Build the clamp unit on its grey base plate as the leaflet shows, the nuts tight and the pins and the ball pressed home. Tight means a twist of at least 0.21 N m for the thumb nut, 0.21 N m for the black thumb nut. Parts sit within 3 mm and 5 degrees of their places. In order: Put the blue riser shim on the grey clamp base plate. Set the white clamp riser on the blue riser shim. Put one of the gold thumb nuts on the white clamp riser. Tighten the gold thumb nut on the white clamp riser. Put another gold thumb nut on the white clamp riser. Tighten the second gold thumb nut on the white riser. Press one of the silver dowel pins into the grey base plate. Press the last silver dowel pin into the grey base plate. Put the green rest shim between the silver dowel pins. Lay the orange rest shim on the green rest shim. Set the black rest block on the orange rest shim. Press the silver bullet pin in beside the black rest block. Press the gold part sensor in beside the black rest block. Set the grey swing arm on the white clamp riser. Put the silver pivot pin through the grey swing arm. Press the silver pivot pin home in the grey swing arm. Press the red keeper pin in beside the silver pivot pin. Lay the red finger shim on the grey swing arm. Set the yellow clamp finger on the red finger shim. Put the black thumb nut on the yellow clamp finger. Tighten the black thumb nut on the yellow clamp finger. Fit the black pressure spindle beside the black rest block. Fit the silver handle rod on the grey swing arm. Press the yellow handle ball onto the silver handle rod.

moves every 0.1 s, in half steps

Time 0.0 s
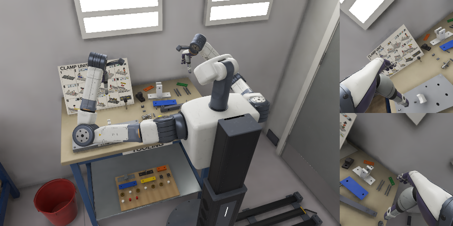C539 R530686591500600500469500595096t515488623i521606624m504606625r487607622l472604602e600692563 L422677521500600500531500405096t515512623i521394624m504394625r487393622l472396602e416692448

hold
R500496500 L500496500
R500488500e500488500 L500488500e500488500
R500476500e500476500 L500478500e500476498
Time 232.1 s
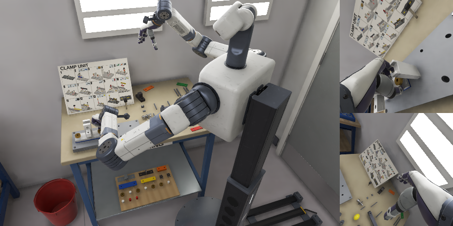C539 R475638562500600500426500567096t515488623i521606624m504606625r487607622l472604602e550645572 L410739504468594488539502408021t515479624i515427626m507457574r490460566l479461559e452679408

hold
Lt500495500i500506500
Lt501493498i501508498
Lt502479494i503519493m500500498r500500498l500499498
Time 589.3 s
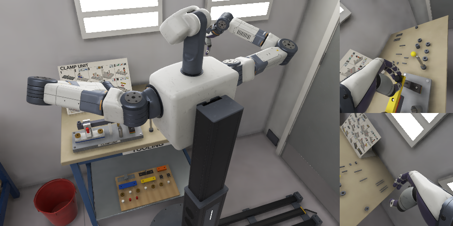C539 R552657584500600501432500573036t515521624i524572625m506572625r490540566l478539559e639630528 L450713517504600503455504411015t514467623i527436626m505439624r490457556l478458551e391628437

Lt501507501i499495500m501492501r500503503l500500503
L500498500t501505501i498498500m501496501r500502506l500501504
Lr500501504
Lm501501500r500500503l501502505
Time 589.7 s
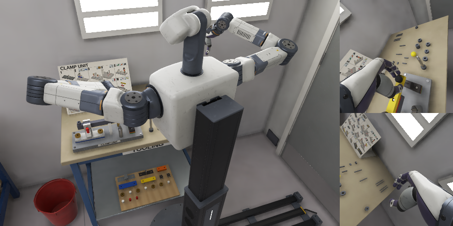C539 R552657584500600501432500573036t515521624i524572625m506572625r490540566l478539559e639630528 L450713517504600503455504411028t515474624i525432625m506431625r490460561l478459555e391627437

Lr500500502l501502503
Lr500500502l501501503
Lt500496500i499505500m500504500r500500503l500500502
hold
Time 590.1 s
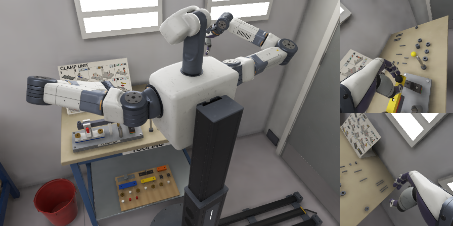C539 R552657584500600501432500573036t515521624i524572625m506572625r490540566l478539559e639630528 L450713517504600503455504411026t515474624i524433626m506433625r490460564l479461559e391627437

Li500506500m500504501
Lt500497500i500500499m500505500
Lm500505500
Lt500497501i500499500m500506500
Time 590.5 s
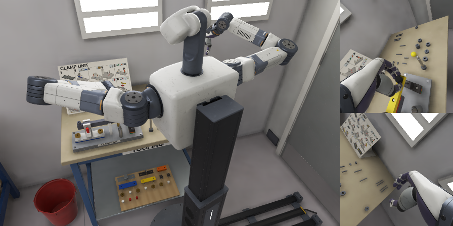C539 R552657584500600501432500573036t515521624i524572625m506572625r490540566l478539559e639630528 L450713517504600503455504411018t515470624i524435625m506439626r490460566l478461560e391627437

Lt500497501m500500499
Lt500496500i500499500m500499499
Lt500494498i499503499m500505498
Lt501485494i499509497m499511496r500499498l501500498
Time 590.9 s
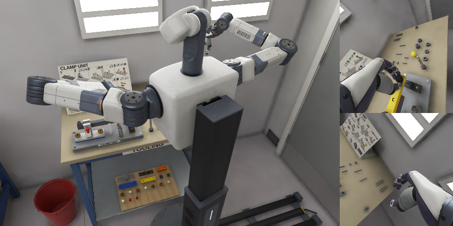C539 R552657584500600501432500573036t515521624i524572625m506572625r490540566l478539559e639630528 L450713517504600503455504411015t515467625i524434625m506439625r490460566l478461560e391627437

Lt503476490i498514496m499516494r500500497
Lt503475489i498514496r500500497l501500497
Lt503475489r500500497
Lt503474489i498515495r500500497l501500497
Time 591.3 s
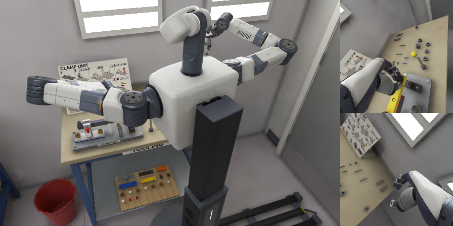C539 R552657584500600501432500573036t515521624i524572625m506572625r490540566l478539559e639630528 L450713517504600503455504411011t515465623i524435625m506443625r490460562l479461557e391627437

Lm499513494r500500497
Lt503473488m499513493r500500497l500500498
Lt503472487i496518493m500512494r500499497l500500498
L502502500t504470486i496520493m501508497l500500498
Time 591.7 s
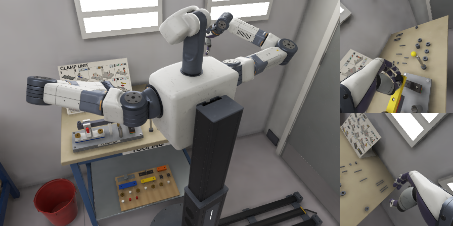C539 R552657584500600501432500573036t515521624i524572625m506572625r490540566l478539559e639630528 L449713516504600503455504411006t515463623i525435625m505451621r490460559l479461554e391627437

L502504500t505469485i496522492m500505499l500499498
L502506500t504466483i496524491m500505498r499499499
L502508500t504466482r499499499
L502510500m500505497l500499499
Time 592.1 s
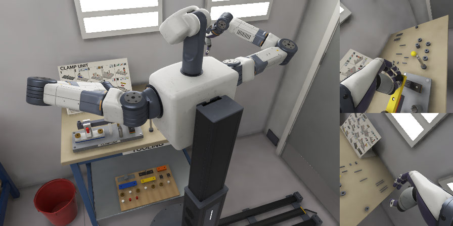C539 R552657584500600501432500573036t515521624i524572625m506572625r490540566l478539559e639630528 L449713516503600503455504411005t515463623i526435626m506451623r490459557l479460552e391628437

L504510500i494524490r500499499
hold
L504510500498500500500
hold
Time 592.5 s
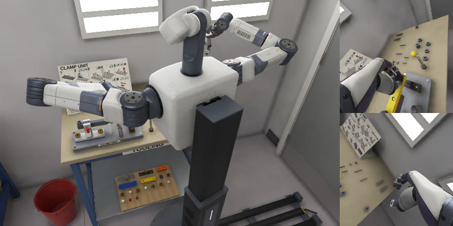C539 R552657584500600501432500573036t515521624i524572625m506572625r490540566l478539559e639630528 L449714516504600504455505411005t515462623i524434626m506451622r490458556l478459551e390628437

hold
L502504500t502483493i498513496m500502499
L500498500500500498500t500499500i500501500m500501500
Lt500502500i500498500m500498500
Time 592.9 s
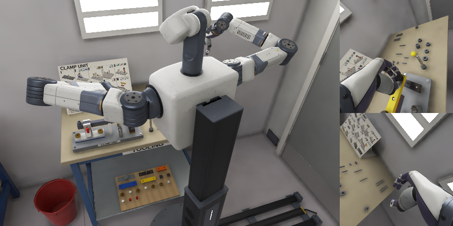C539 R552657584500600501432500573036t515521624i524572625m506572625r490540566l478539559e639630527 L449713517505600503455505411007t515464623i525433626m506451623r490458556l478459551e390628437

L502498500500500500500t500504500i500496500m500495500
L510498501495500506500t499510500i499491499m500483501r500501502l500501502
L516496502493500507500t499512501m500479503r500503503l501503503
L514496502495500506500i499499500m501480502r500501506l500501505
